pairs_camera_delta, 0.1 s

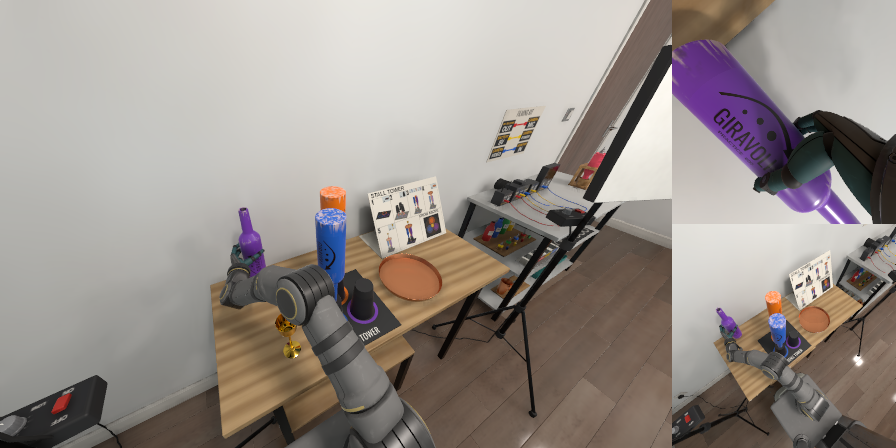R -300 87 804, 40 -51 76, -91 -23 33, 63, tips 15 1 105, 17 77 105, 3 77 105. Base. Camera 706, 0 -83 -56

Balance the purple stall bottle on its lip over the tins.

position x=+0 y=-4 z=-3 rotation rx=+0.0 ry=+0.0 rz=+0.0 grip=-15 thumb thumb_x=-2 thumb_y=+41 thumb_z=-7 index index_x=+0 index_y=-30 index_z=-4 middle middle_x=+0 middle_y=-15 middle_z=-2
